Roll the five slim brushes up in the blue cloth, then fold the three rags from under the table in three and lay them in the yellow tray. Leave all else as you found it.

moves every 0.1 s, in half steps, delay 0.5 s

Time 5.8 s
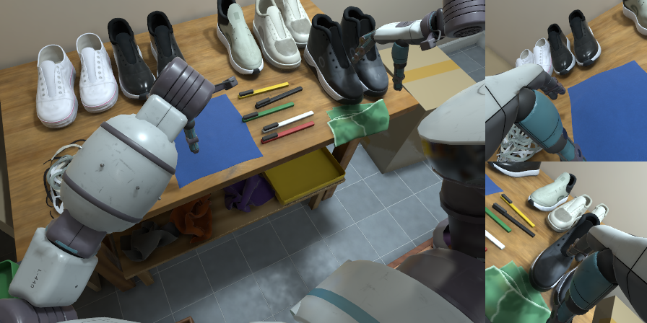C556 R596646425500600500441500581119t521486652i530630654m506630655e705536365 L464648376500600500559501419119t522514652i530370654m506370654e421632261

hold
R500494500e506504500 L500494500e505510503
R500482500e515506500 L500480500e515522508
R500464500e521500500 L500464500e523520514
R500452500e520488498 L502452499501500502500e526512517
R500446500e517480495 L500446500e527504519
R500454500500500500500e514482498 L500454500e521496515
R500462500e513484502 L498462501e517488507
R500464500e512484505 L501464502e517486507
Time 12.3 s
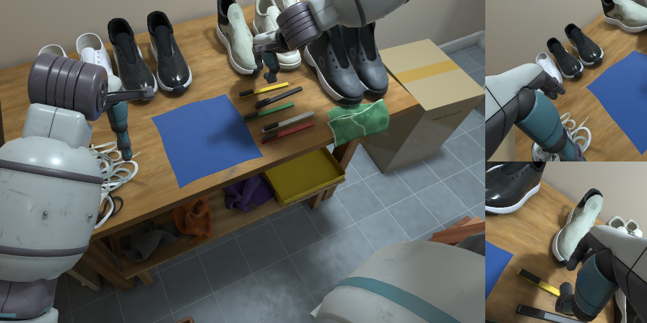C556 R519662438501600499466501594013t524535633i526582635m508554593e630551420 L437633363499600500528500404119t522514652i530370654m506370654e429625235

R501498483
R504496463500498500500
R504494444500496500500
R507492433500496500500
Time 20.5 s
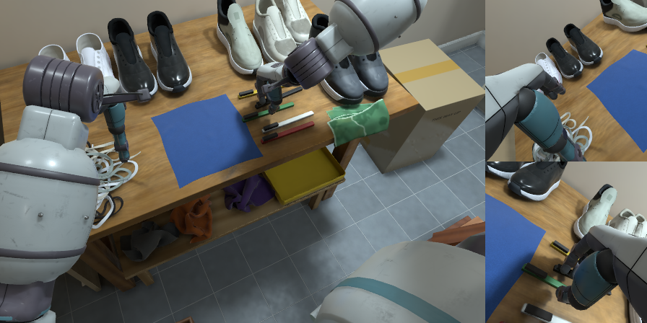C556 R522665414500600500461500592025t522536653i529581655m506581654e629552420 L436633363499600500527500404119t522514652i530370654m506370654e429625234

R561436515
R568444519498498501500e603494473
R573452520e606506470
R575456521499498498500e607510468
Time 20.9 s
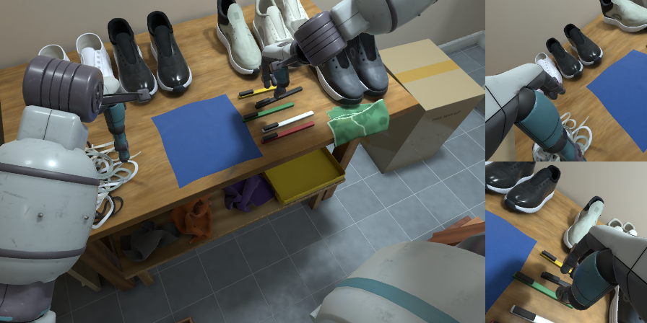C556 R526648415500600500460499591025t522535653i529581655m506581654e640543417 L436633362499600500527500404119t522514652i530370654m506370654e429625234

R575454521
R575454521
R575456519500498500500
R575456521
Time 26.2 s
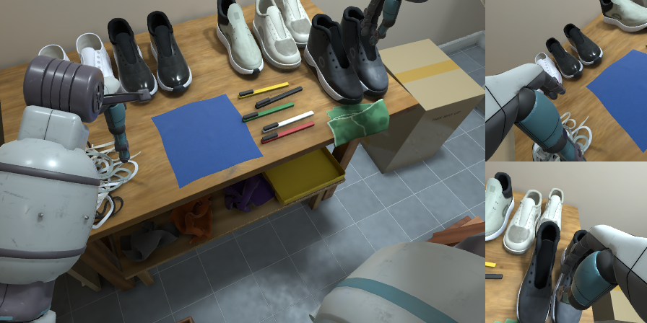C556 R591630443481598489490510599025t522535653i529581655m506581654e712588382 L436633363499600500527500404119t522514652i530370654m506370654e429625234

R457510494497496503500e467524522
R454510493497494503500e464518525
R452506493e464516525
R450506492498496501500e462512528
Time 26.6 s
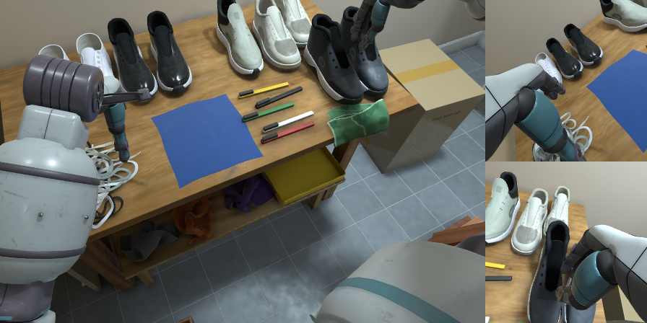C556 R584634443479597486489512599025t522535653i529581655m506581654e707595385 L436633363499600500527500404119t522514652i530370654m506370654e429625234

R448504493500494500500e461508529
R450502492500492500500e462508526
R449498490500494500500e462506526
R451498490500494500500e460502527
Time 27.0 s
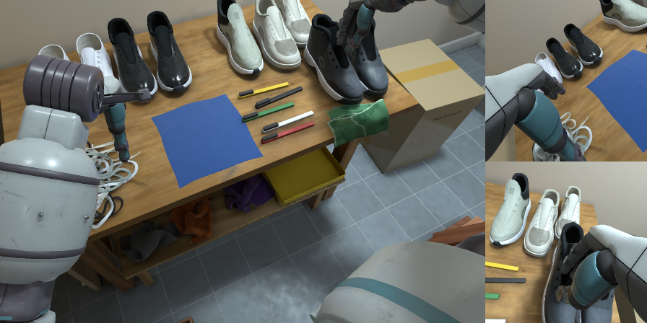C556 R575636441477596482486515598025t522535653i529581655m506581654e700601390 L436633362499600500527500404119t522514652i530370654m506370654e429625234

R449498490502494499500e460500527
R451496490502494499500e460494527
R453494489503494497500e458490527
R455494490503494497500e457490525
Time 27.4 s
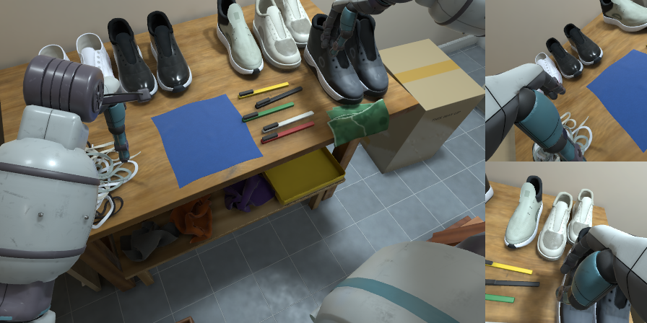C556 R564637440478595480482516597025t522535653i529581655m506581654e692603396 L436633362499600499527500404119t522514652i530370654m506370654e429625234

R453492491503492497500e459486525
R458492492503494497500e461482524
R460490491505494496500e459482523
R462490492505494496500e465478521
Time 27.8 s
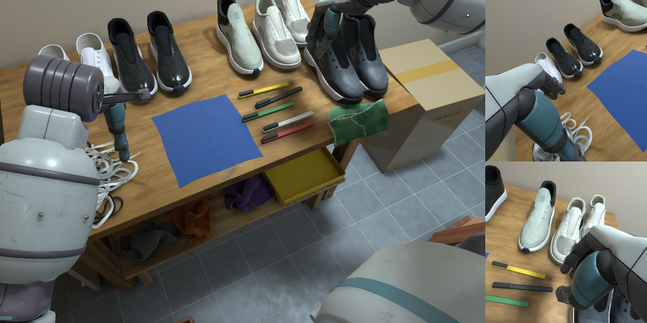C556 R552637438480596480478515596025t522535653i529581655m506581654e681602404 L436633362499600499527500404119t522514652i530370654m506370654e429625234

R465488494505494496500e462476520
R467488495505496496500e466474519
R469488493507496496500e468472518
R471488494507494494500e467474516
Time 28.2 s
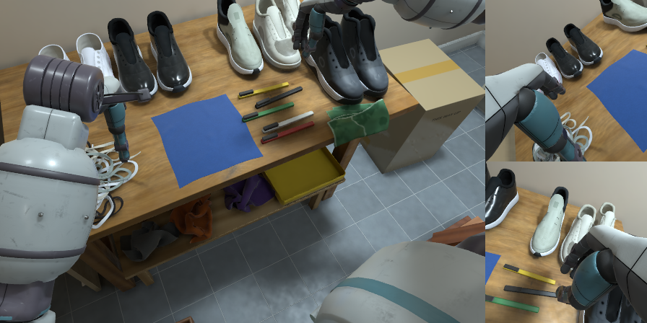C556 R544635436483597481474514596025t522535653i529581655m506581654e674600408 L436633362499600499527500404119t522514652i530370654m506370654e429625234

R474488495505494494500e467476514
R474488497505496496500e470474513
R479490498507498496500e474474512
R479488498507498496500e476474511
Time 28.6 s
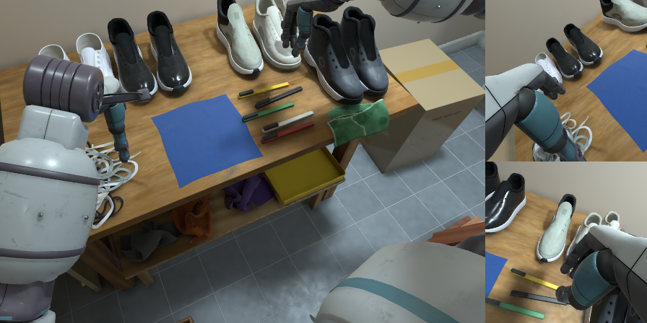C556 R536633435487598485470510595025t522535653i529581655m506581654e665593413 L436633362499600499527500404119t522514652i530370654m506370654e429625234

R480488497507498496500e474472510
R483488499507498494500e476474509
R485488500505496494500e477478507
R487492500505496496500e483480505
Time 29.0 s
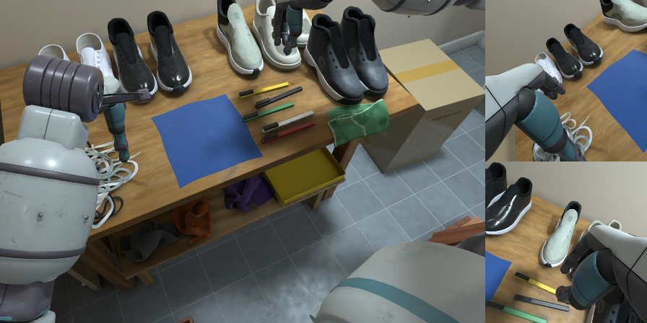C556 R531631434491599488467508594025t522535653i529581655m506581654e660590416 L436633362499600499527500404119t522514652i530370654m506370654e429625234

R490492501506498498500e487478504
R490492501505500496500e489480505
R492490500503500497500e487482504
R492492500503498497500e489484503
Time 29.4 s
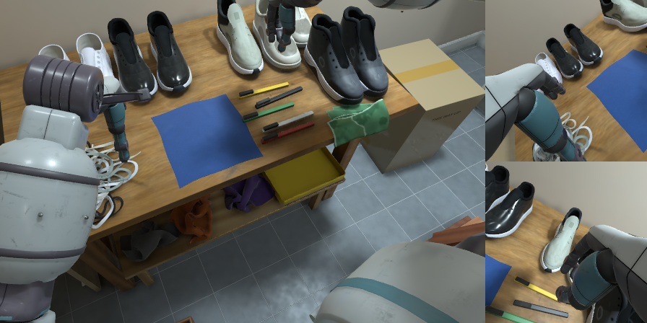C556 R527628434495600493466505594025t522535653i529581655m506581654e654584418 L436633362499600500527500404119t522514652i530370654m506370654e429625234

R494494502503498497500e490486503
R496496501e494488502
R496496501502500499500e496490501
R496496501502500499500
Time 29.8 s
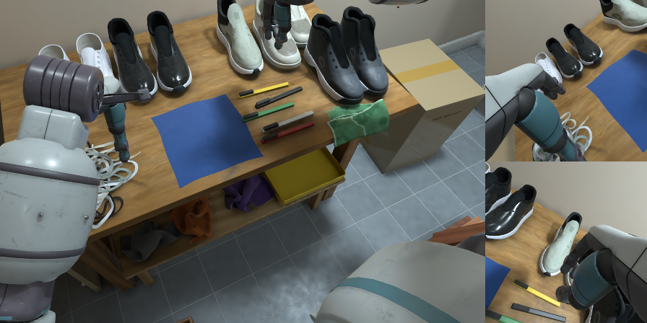C556 R525626435497600497465502594025t522535653i529581655m506581654e651579419 L436633362499600499527500404119t522514652i530370654m506370654e429625234

R498498501502500499500
hold
hold
R498518501
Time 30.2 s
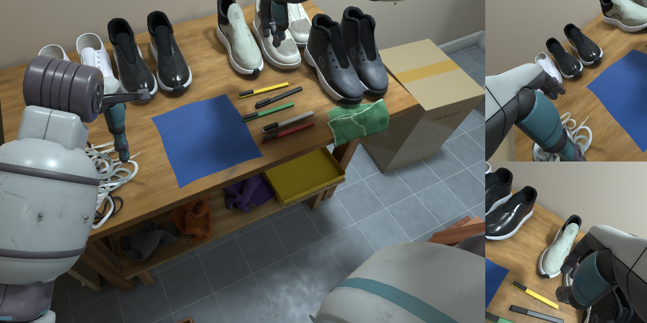C556 R523625435499600499464501593025t522535653i529581655m506581654e649576420 L436633362499600500527500404119t522514652i530370654m506370654e429625234

R494538502
R489560503e488520502
R487574506500502500500e482526501
R487580504e484532501
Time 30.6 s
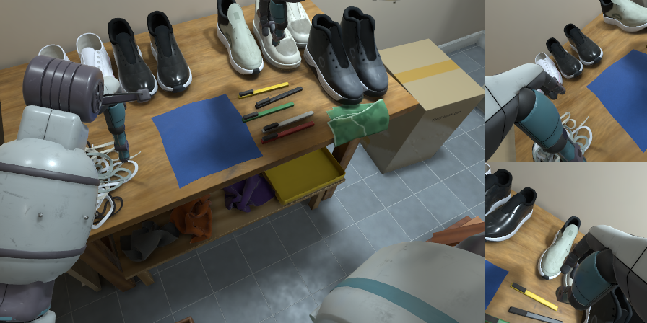C556 R523625435500600500464500593025t522535653i529581655m506581654e648576420 L436633362499600500527500404119t522514652i530370654m506370654e429625234

R489580503e487534500
R493578504e491534498
R494580502e493536498
R498580499e491536497
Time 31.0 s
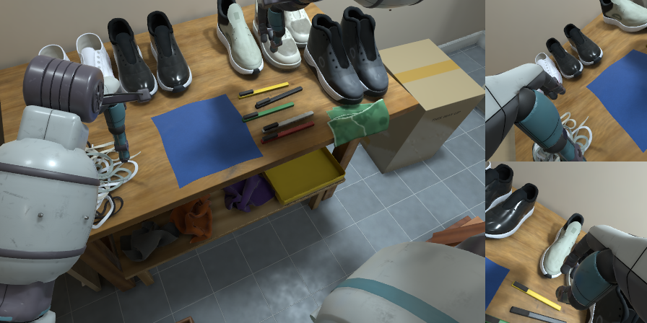C556 R521634436500600500464500593025t522535653i529581655m506581654e646580420 L436633362499600500527500404119t522514652i530370654m506370654e429625234

R500576500e493534496
R502562499e497526497
R500544500
R500520500
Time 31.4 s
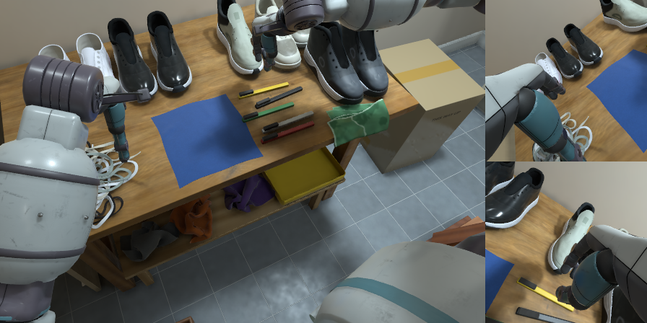C556 R519649437500600500465500594025t522536653i529581655m506581654e644585420 L436633362499600500527500404119t522514652i530370654m506370654e429625234

hold
hold
R502510499
R502522501
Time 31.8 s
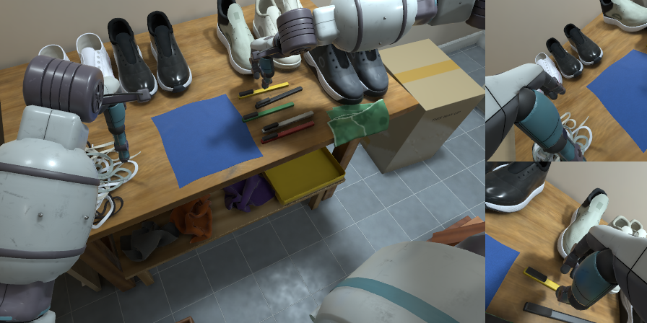C556 R519666437500600500465500594025t522535653i529581655m506581654e642593420 L436633363499600500527500404119t522514652i530370654m506370654e429625234

R505528503
R505524503
R502514501
hold
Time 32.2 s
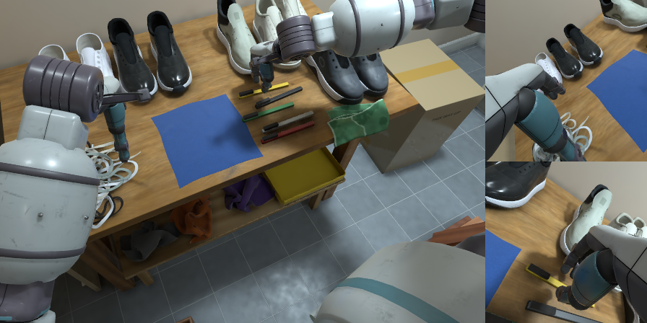C556 R519667437500600500465500594025t522535653i529581655m506581654e643594419 L436633362499600500527500404119t522514652i530370654m506370654e429625234

hold
hold
R500504500
R500506500
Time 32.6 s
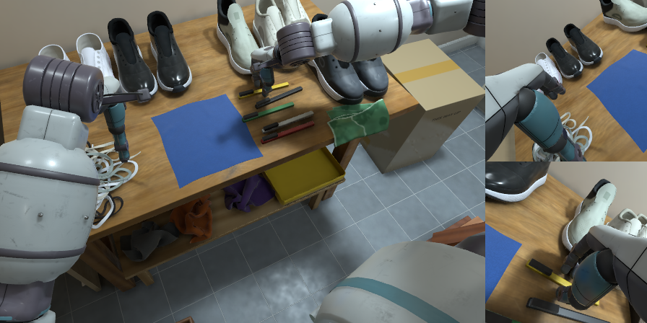C556 R520672437500600500465500594025t522535653i529581655m506581654e643596419 L436633363499600500527500404119t522514652i530370654m506370654e429625234

hold
hold
Rt500502500i500496500m500497500
Rt500504500i500494500m500496500
Rm500496500
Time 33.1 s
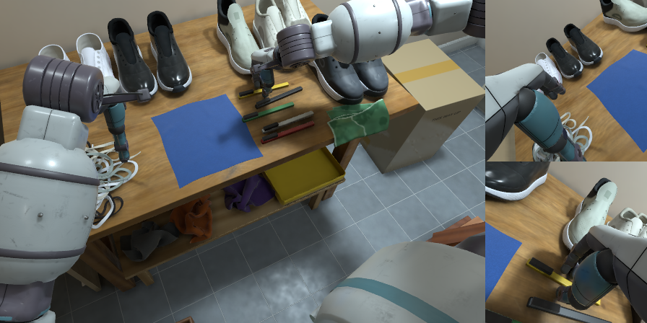C556 R520673437500600500465500594025t522535653i529581655m506581654e643596419 L436633362499600500527500404119t522514652i530370654m506370654e429625234

Rt500503500i500493499m500495500
Rt500503500i500494499m500496500
Ri500494500m500495500
Rt499500500i500498500m500495500
Rt500498500i500501500m500495500 L500500500
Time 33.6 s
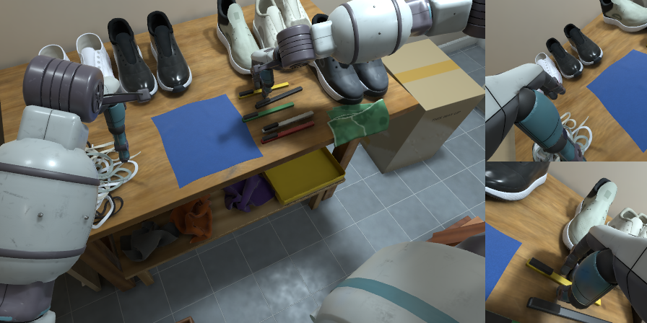C556 R520673437500600500465500594019t522538653i529577655m506578654e643597419 L436633362499600500527500404119t522514652i530370654m506370654e429625234

Rt500502500i500497499m500500499
Rt500506499i500495499
Rt501509498i500494498m500500499
R500502500i500495499
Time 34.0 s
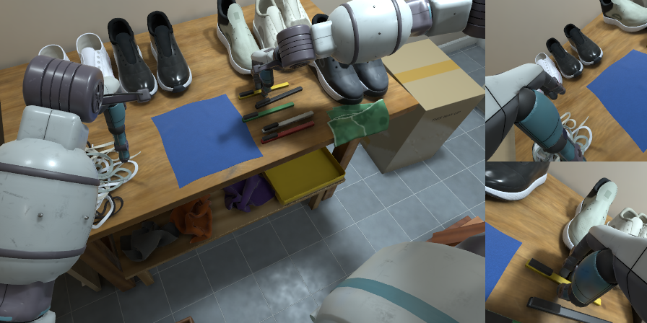C556 R520673437500600500465500594012t522540653i529572655m506572655e643597419 L436633362499600500527500404119t522514652i530370654m506370654e429625234

Rm500498499
Rm500498500
hold
hold
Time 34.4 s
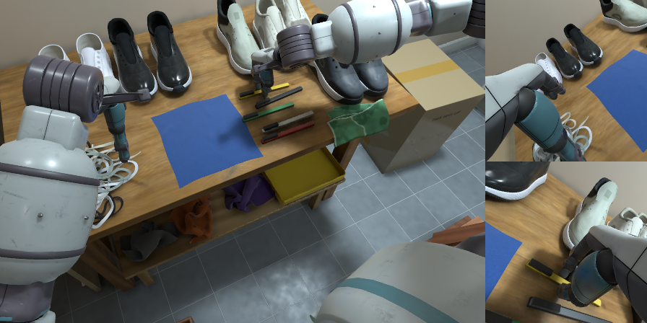C556 R520673437500600500465500594011t522540653i529571655m506572654e643597419 L436633362499600500527500404119t522514652i530370654m506370654e429625234

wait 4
R499498498
R499494498
R497488497
R497482497i500494498m501497499
R497482497t500504500i500496499m500499500
R497482497t499502500m500499500e497486503
R497480497i500498500m500499500
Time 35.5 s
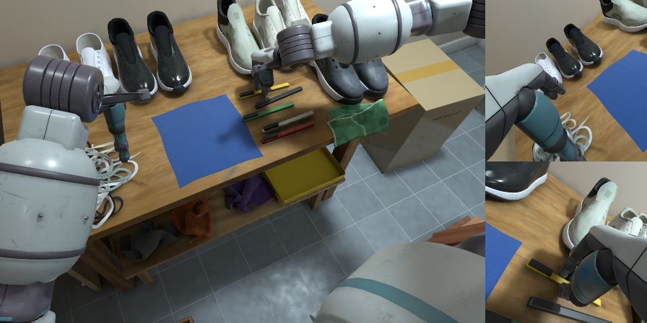C556 R520673437500600500465500594010t522541653i529570655m505571654e643596419 L436633362499600500527500404119t522514652i530370654m506370654e429625234

R497480497t499498501i500500501m500498500
R499486496t499501502i500499501m500496501
R499492498
R500496500t500504500m500497500
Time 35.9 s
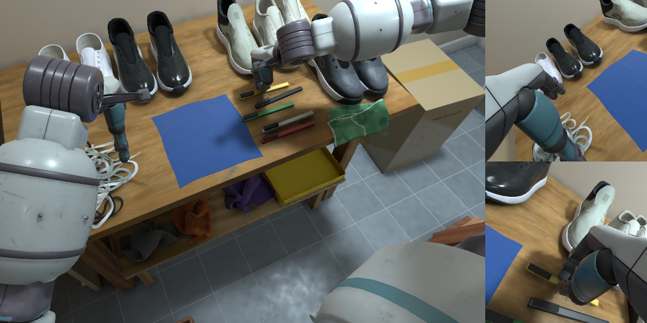C556 R519669436500600500465500594000t522547652i529565654m506569654e642595419 L436633362499600500527500404119t522514652i530370654m506370654e429625234

Ri500498499
R500500500t501505498i500497499m500498499
R496500499t500502499i500500499m500501500 L493498496
R491500497t500495500i500508500m500508500 L483496491500502500500
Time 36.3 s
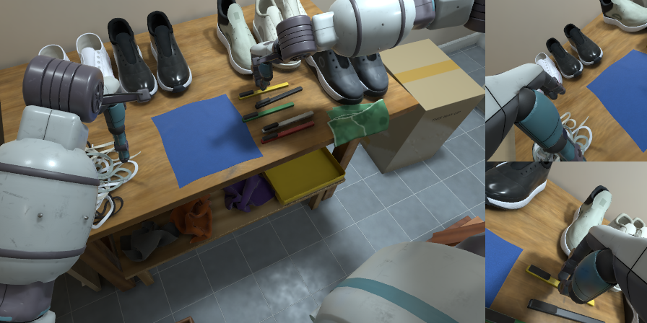C556 R519666435500600500465500594000t521546653i529565655m506567654e642593420 L436633362499600500527500404119t522514652i530370654m506370654e429625234

R486500494502500501500t500489500i500515501m500514500 L470494484
R481500493t500488500i500513500m500513500 L462494478500504500500
R479500492502500501500 L459492475500504500500
R477500492502502501500 L460492477500504500500
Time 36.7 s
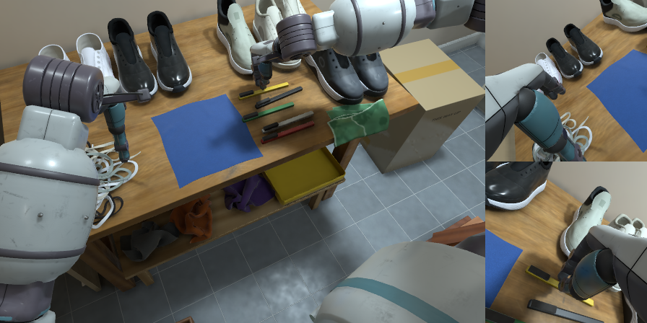C556 R518665435500600500465500594000t521549653i530565655m506564654e642593420 L436633362499600500527500404119t522514652i530370654m506370654e429625233

R479502492504502501500 L460492477500504500500
R479502494 L458492477
R479502494 L458492477500504500500
R479500492502500501500e478496502 L460492477
